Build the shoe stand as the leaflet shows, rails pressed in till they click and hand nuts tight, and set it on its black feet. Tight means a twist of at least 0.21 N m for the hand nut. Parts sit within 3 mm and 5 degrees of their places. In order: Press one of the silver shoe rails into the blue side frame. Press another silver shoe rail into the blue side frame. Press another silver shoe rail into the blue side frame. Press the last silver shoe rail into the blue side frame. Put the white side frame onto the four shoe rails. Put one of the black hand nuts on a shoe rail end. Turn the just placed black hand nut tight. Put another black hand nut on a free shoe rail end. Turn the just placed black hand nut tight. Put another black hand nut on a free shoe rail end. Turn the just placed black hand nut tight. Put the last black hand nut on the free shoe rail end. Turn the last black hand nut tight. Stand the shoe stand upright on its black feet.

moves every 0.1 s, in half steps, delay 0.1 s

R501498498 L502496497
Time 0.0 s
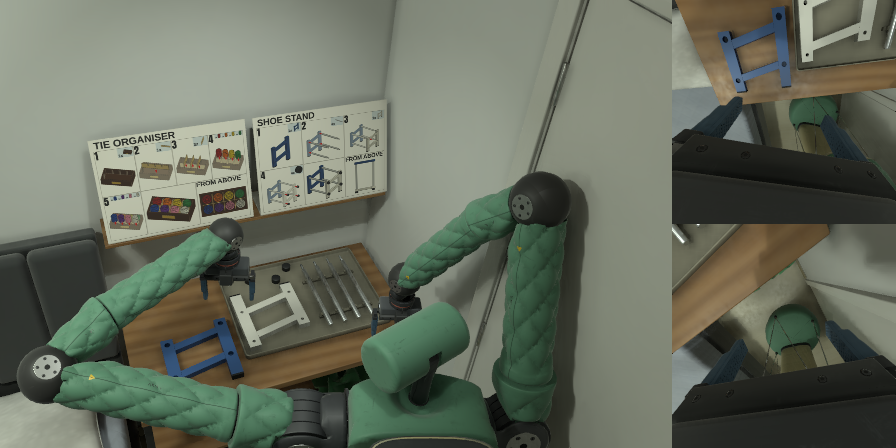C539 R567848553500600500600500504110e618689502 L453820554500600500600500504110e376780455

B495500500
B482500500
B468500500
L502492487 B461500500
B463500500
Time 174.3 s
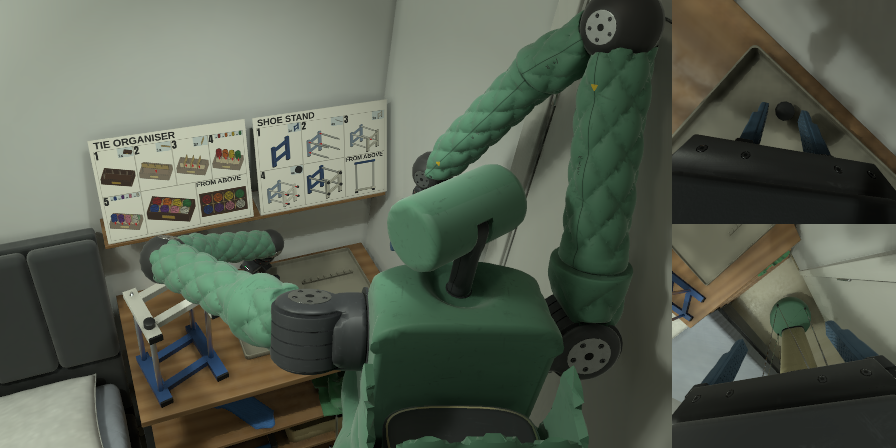C539 R568751535500600500600500504110e619591483 L455885641466590527562500579043e421769531

hold
L501496498500500500500
hold
L501498498
L500506497
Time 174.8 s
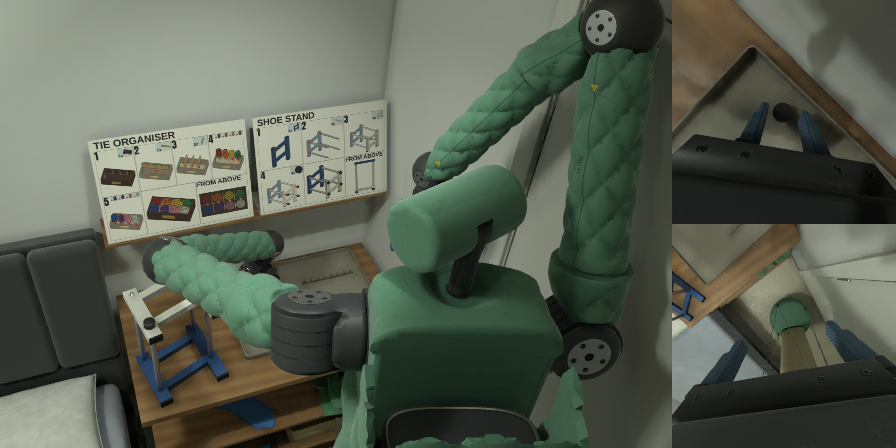C539 R568751535500600500600500504110e619591483 L455885641465590527561500579043e422769532

L498516499
L500520500
L501518498
L502510497
hold
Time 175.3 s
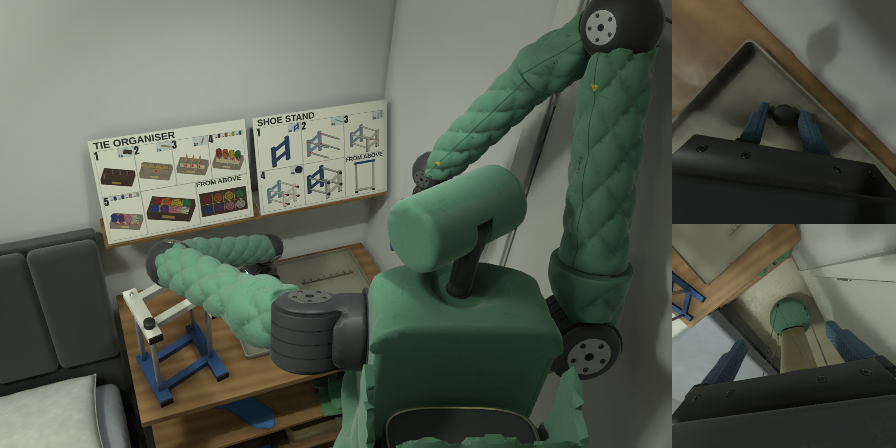C539 R568751535500600500600500504110e619591483 L455890642465590526561500579043e424772532

hold
L501494498500500500460
L501496498500500500460
L501496498500500500460
L501496498500502500471
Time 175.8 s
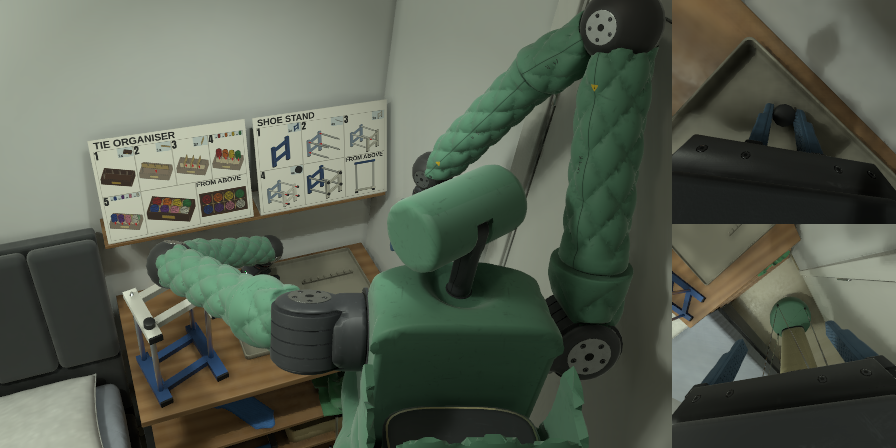C539 R568751535500600500600500504110e619591483 L455890642465590526561500579029e424772532

hold
hold
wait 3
L504490498e512500511
L502482497e507494510
L502464494
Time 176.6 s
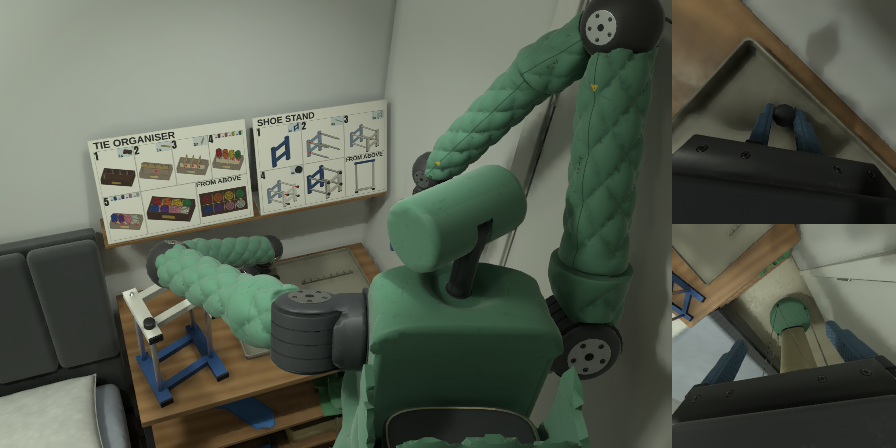C539 R568751535500600500600500504110e619591483 L455889642466590527562500579029e423770532

L504450485500498500500
L504430468503498500500
L502416451506498499500e452462471
L496404435506496499500e440452457
L492402424506496499500e438456449
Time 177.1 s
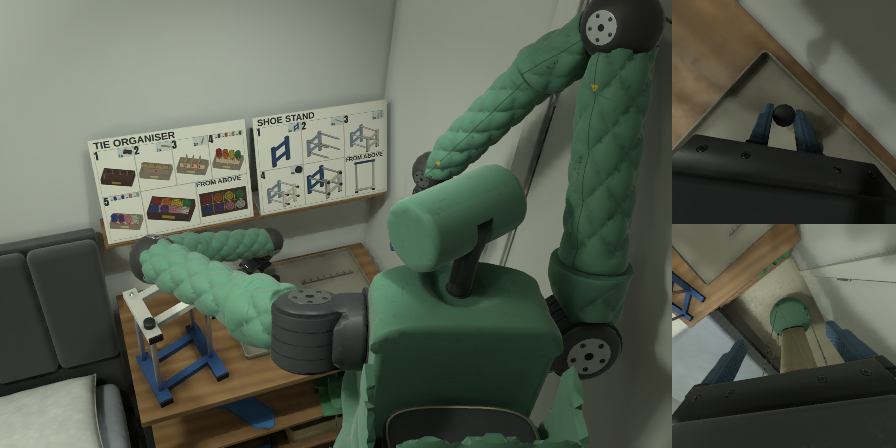C539 R568751535500600500600500504110e619591483 L455872634466589529561497579029e410760524

L484398421506498499500e438452443
L478398419506498499500e438452436
L473398420504496501500e441454431
L467400418504496501500e443454425
L459400417e445452419
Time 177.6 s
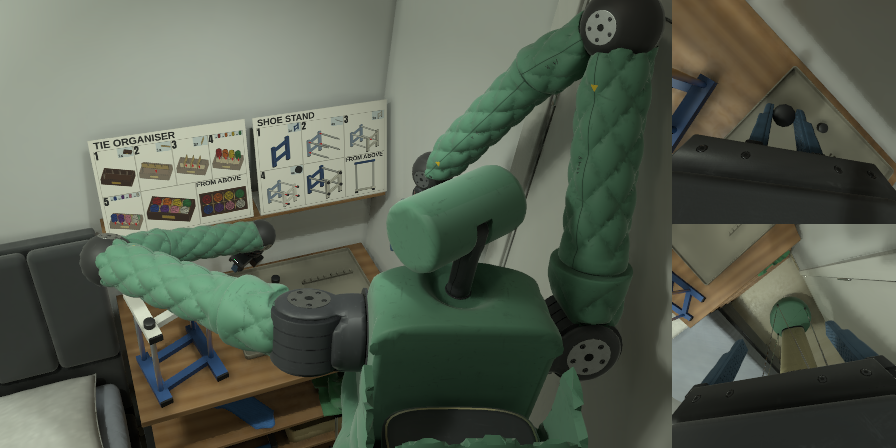C539 R568751535500600500600500504110e619591483 L449846612465588533558493581029e391746503

L452400417e447452410
L447404418500500500500e452452407
L441406419
L435410419
L431416421
